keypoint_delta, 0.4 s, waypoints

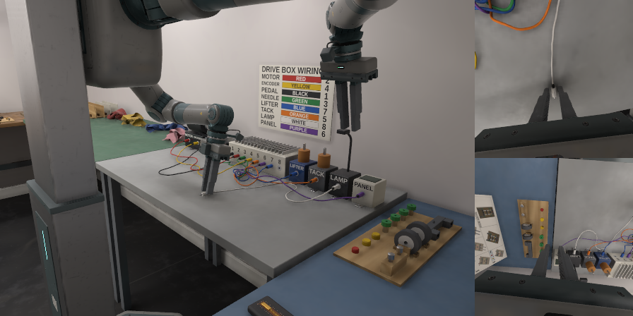R 287 164 867, 18 97 14, -60 0 80, 22. L -102 439 1114, -18 98 -12, 56 0 -83, 23. Base. Camera 460, 0 28 96, 100 0 0

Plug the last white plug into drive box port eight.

R500500500 L500508500500499500500499500 B500500500
